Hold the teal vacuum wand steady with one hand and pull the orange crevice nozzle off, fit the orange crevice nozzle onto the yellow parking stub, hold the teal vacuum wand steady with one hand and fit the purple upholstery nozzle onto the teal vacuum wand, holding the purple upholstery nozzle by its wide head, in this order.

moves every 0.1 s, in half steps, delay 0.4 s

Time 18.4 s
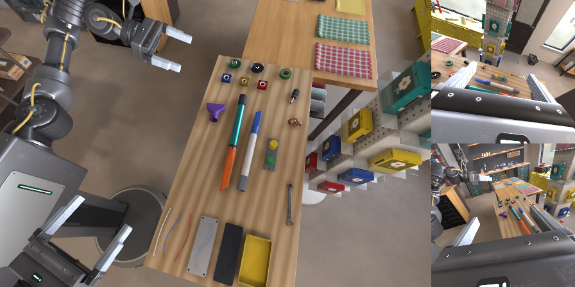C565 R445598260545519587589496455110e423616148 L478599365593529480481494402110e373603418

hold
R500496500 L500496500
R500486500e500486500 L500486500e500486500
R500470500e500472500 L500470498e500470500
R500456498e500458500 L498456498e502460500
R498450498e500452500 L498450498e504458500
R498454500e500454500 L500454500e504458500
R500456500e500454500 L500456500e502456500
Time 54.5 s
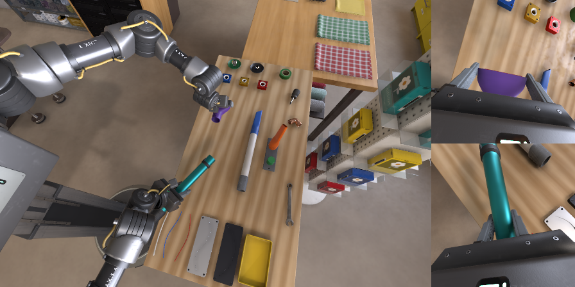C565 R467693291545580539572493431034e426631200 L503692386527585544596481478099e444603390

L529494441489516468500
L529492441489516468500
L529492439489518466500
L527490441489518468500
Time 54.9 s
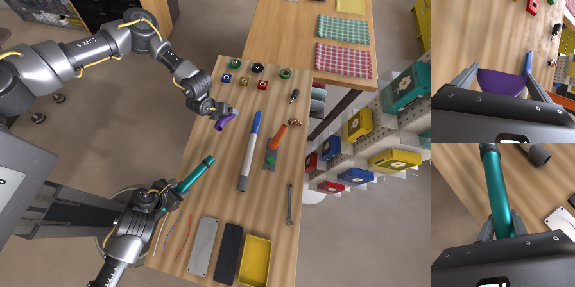C565 R466693291545580540572493431034e426631200 L510691374551580533586458469099e439603394

L525490442489518468500
L519492444489516470500
L503494446494512478500
L485496448496508486500e512518484
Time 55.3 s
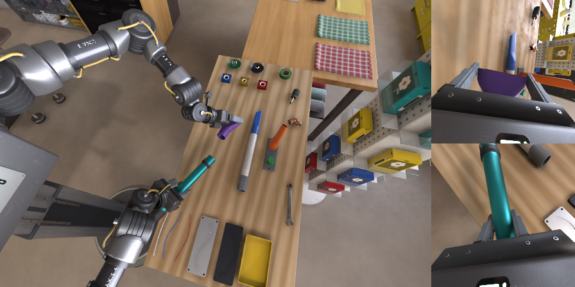C565 R467693291545580539572493431034e426631200 L516689362570568520570438464099e436606396

L471500453498504492500
L463502457
L469502469
L480502478
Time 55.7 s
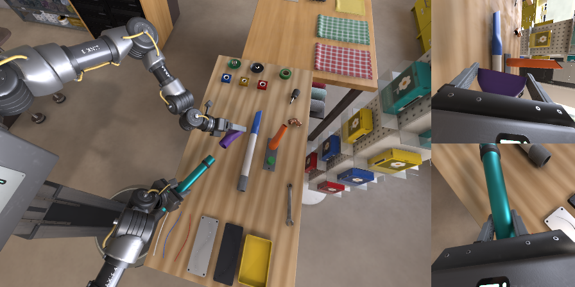C565 R467693291545580539572493431034e426631200 L520688350584554508553424463099e436611394

L490500490
hold
L500500500
hold
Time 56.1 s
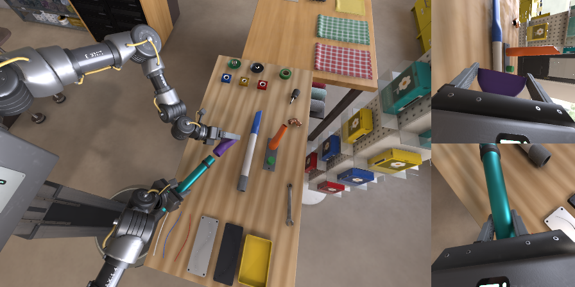C565 R466693291545580540572493431034e426631200 L513688341586551506550422462099e438614392

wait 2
L494498496
L488500494500500498500
L486500490
L488500488
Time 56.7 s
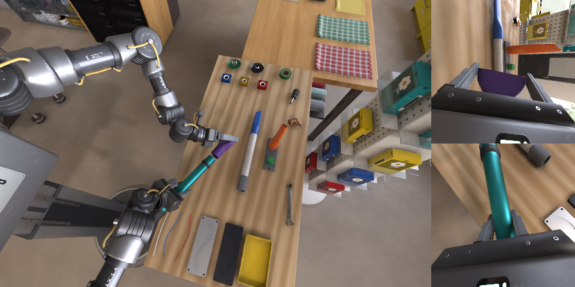C565 R467693291545580539572493431034e426631200 L512688340586551506550422462099e438615391

L494496488502500500500
L500492490502500498500
L502490490504504496500
L500490490506508494500
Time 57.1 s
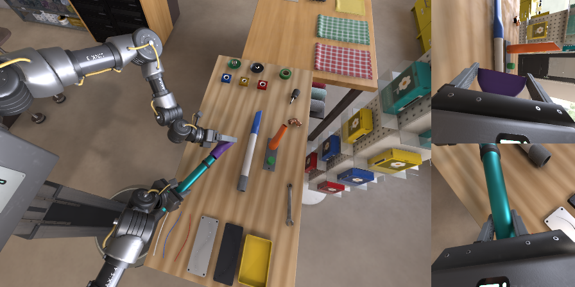C565 R467693291545580539572493431034e426631200 L510688339586551506549421462099e438616391

L500492492508508492500
L498494494506506494500
L498498496504504496500
hold
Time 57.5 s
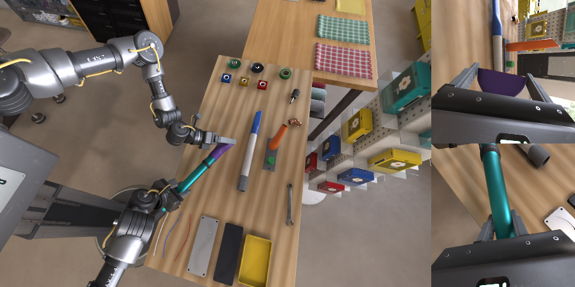C565 R467693291546580540572493431034e426631199 L510687337587549506548422460099e439616390

L500500500
hold
L498498498
L494500492
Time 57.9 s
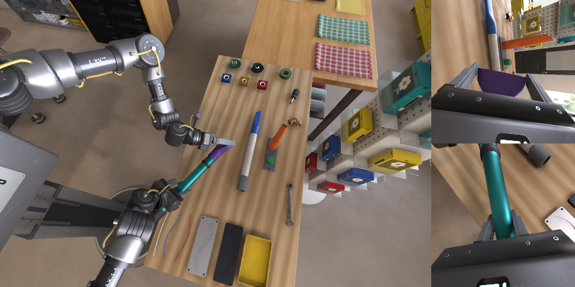C565 R466693291545580540572493431034e426631199 L510686335589546504542422455099e440618388

L488500486
L484500484504500504500
L484500484506500506500
L486500482498500498500
L484500480490502490500e508522478
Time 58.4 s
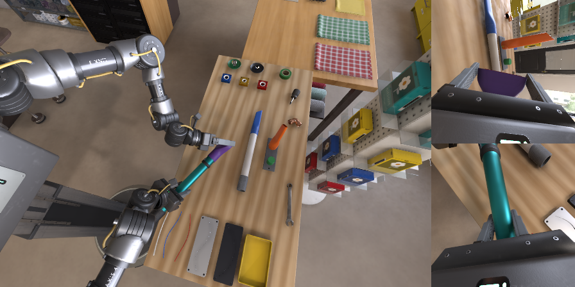C565 R467693291545580539572493431034e426631200 L509686335589545504542422454099e440618388

L482502482496502498500
L484502482506500508500
L482502478500502502500
L482500476492504494500e494530488
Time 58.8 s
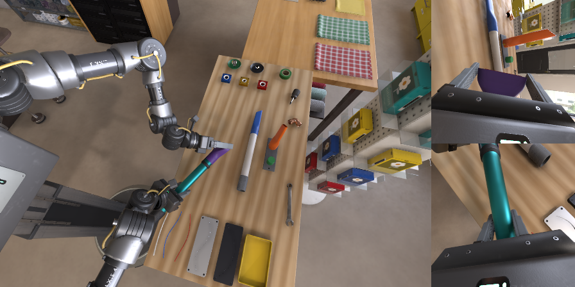C565 R466693290545580539572493431034e426631199 L507686332588546505543423453099e441620386

L482502480496502500500e490524498
L484504486502500510500
L484502484500502504500
L486498482494502496500e494522490
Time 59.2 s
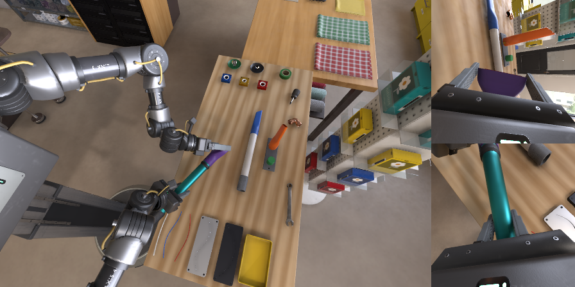C565 R466694290545580539572493431034e426632199 L505686331589545506543422454099e442622383

L488498482500506500500e488516500
L490500482504508508500
L488504484498508504500
L488506484490508500500
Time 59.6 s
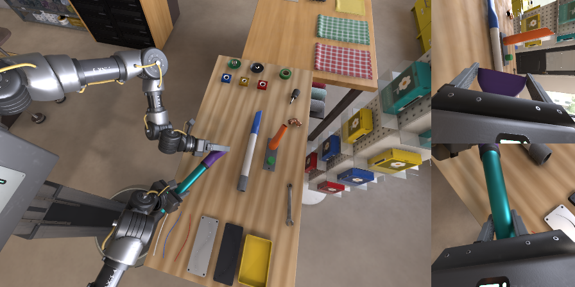C565 R465694290544581539573494432034e426632198 L504686330589545507543422455099e441625382

L486504486496504502500
L486500486504502508500
L486502484502502506500
L488502486498504502500
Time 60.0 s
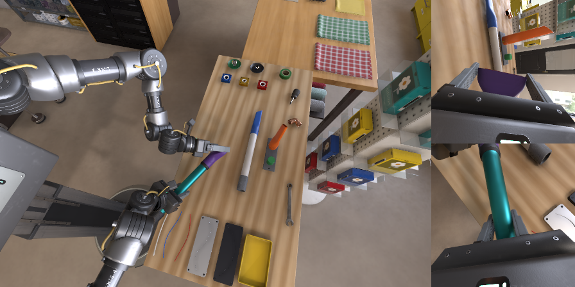C565 R465694290545581539572493431035e426632198 L504686329589545506542422454099e440626383

L494502494496504500500
L502500502
L508500508
L510498512
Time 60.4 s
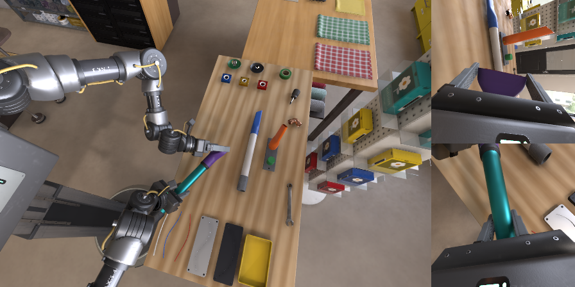C565 R465694290544581539572494431034e426632198 L504686330589545506543422454099e440626383

L508498508
hold
hold
hold
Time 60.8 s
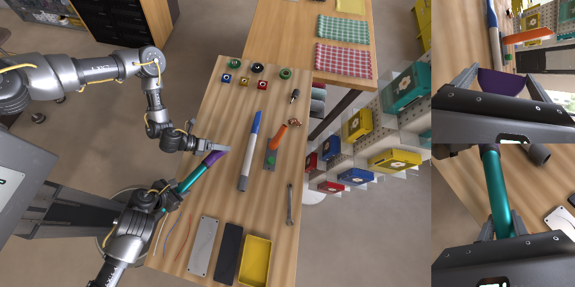C565 R466693291545581539572493431034e426631200 L505686331589545505542422454099e439625385

L500500502
L496500498500500500511
hold
hold
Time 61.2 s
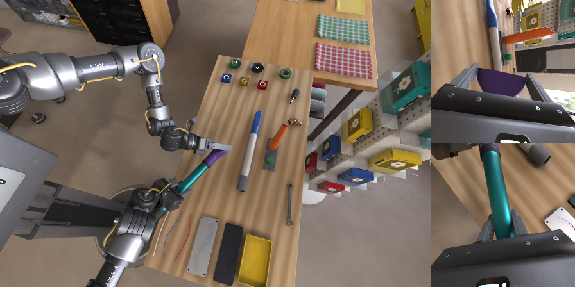C565 R467693291545580539572493431034e426631200 L506686331589546504542422454099e438623386

hold
hold
hold
R500498502502502500500 L478484498502500500500
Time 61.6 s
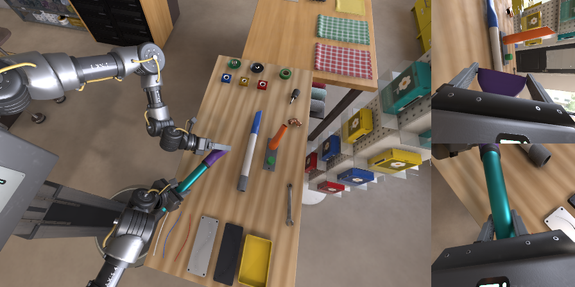C565 R467693291545580539572493431034e426631200 L505686331589546504543422454108e438624386

R500496504504504502500 L460470495504504500500
R500494504506504502500 L460470491502510504500
R500494506506504500500 L476478486498516508500
R502494506506504500500 L486486480494522512500
R502494506506504502500 L488492476494528516500
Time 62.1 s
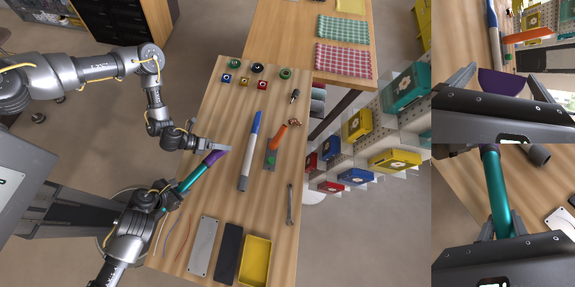C565 R467693291545580539572494431034e426631200 L504685331589546504542422454110e438624386

R502494506506504502500 L488494476492530518500
R502494506506506502500 L486494476492530520500e491432532
R502492508506506502500 L482494476492530522500
R504492508506506500500 L482496476492532524500
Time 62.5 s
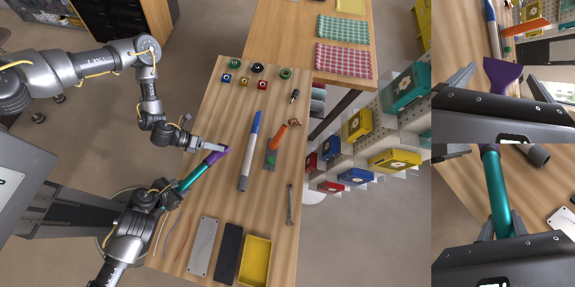C565 R467692292546579541570497428034e426632200 L498680328586550494541424450110e436618392

R504492508508506500500 L482496476493532526500
R502494508508506502500 L482496476495532526500
R502494506508506502500 L480494478494532524500
R502494506508506502500 L480494478492532524500
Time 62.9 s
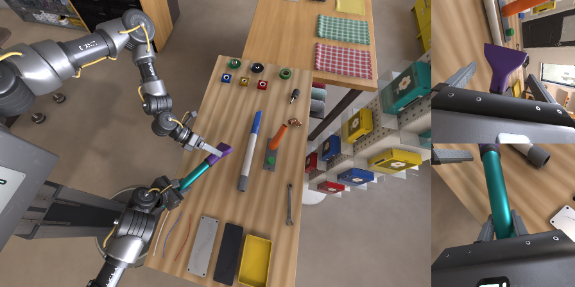C565 R467691294546578543567501426034e425633200 L496679323576560474540426445110e434605399

R502494506506504502500 L480494478493530526500
R502494508506504502500 L482496478495530526460
R502492508506506500500 L482500476494528524500
R502492508508506500500 L482506474494528524500
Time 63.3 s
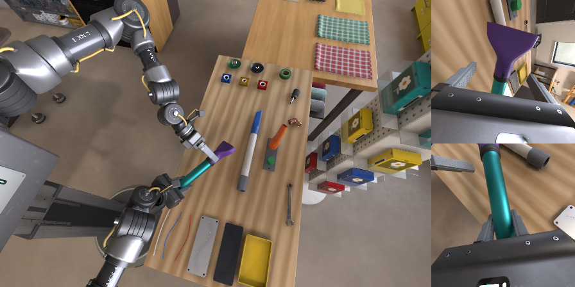C565 R468690295547576545564506423034e425634200 L492678318557570456539430440110e433598401

R502492506508506502500 L483508472494526524500
R502494506506504502500 L483510472494526522500
R504494506506504500500 L485512472496524522500e537498465
R502496506506504500500 L486514476496522520500e535498465
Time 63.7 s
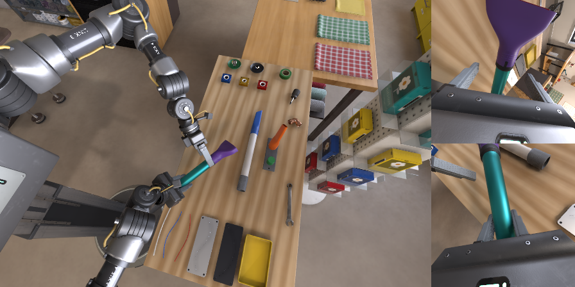C565 R469689297548575546560510421034e424635200 L488678313533575443538434435093e435595399

R502496504504504502500 L486512478496518518500
R500496504504504502500 L486512482496516516500
L492506488498510510500
L496502496500504504500
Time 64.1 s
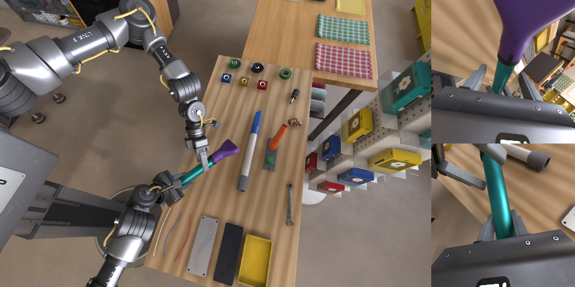C565 R470688299549573548558515420034e423636201 L484680308509576436536438430070e442595393

hold
hold
hold
hold
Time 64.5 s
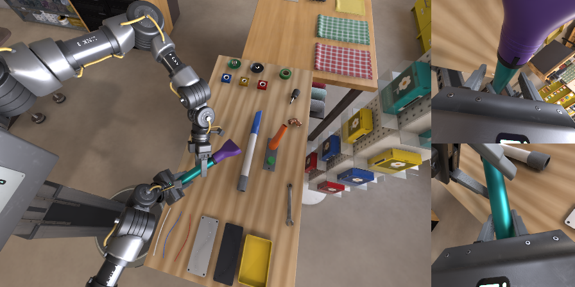C565 R470687299549572549555518418034e423636201 L482682304494575434535440428070e448595388

hold
L500500500500502502460
L500500500500502502460
L500500498500500500460
L500500498500500500460
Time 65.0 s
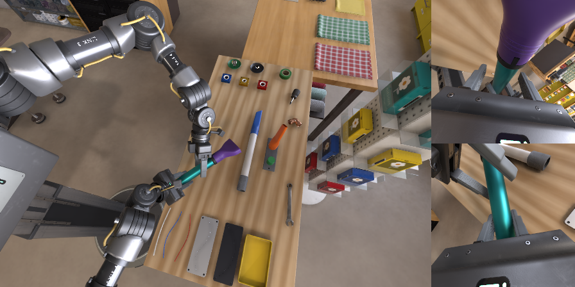C565 R470687299549572549555518419034e423636201 L482682304493575434535440428070e448595387

L498500500500500500463
R500498500
hold
L500500500
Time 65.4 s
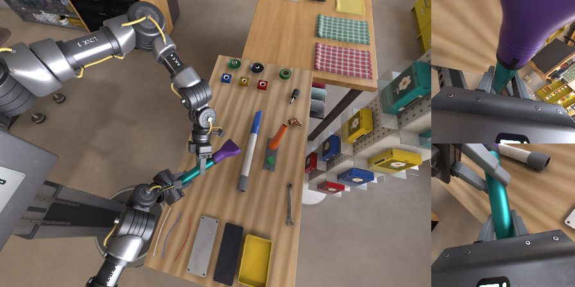C565 R470687299549572549555517419034e423636201 L482682304492575434534440428035e448595387

hold
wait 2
R498498500502500498540
R498498500502500498540
R498498498500500500540
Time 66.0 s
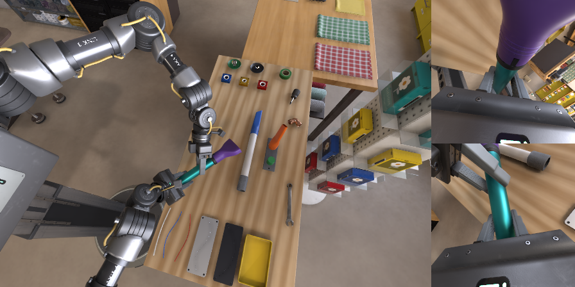C565 R470687299549572549555517419034e423636201 L482682304492575434535440428034e448596387

R500500498500500500529 L500498498500500500500
R500500500500500500500
hold
hold
hold
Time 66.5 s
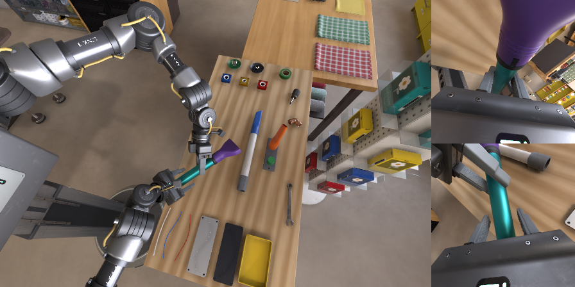C565 R470687299549572549555518419066e423636201 L482683304492575434534440427034e448596387

R492490492
R484476482
R471458471 L500500504502506500500
R459444459 L502500508504512498500
R453442447 L506502514508520496500
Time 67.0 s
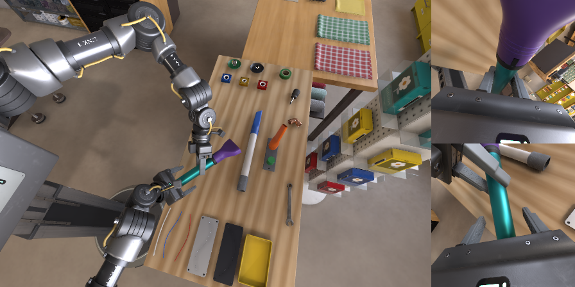C565 R470687299549572549555518419080e423636201 L482683304492575435534440427034e448596387

R453446437 L508504520510528496500
R453454427 L510504526512534496500
R452462421 L514504526512536496500
R454468421 L512506526514536496500
